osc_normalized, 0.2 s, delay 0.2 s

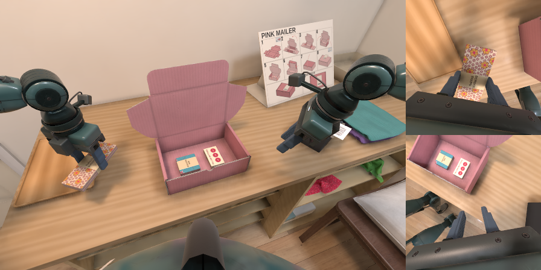R 438 -205 155, 17 33 -93, 87 -49 -1, 36. L 410 285 110, 0 0 -100, -26 -97 0, 56. Base. Head 0 45. Camera 110 0 503, 71 0 -70, 0 -100 0

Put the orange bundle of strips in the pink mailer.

[0.000, 0.000, 0.000, 0.000, 0.000, 0.000, 0.34, 0.098, -0.324, 0.005, -0.008, -0.003, -0.282, 0.02, 0.000, 0.000, 0.000, 0.000, 0.000]
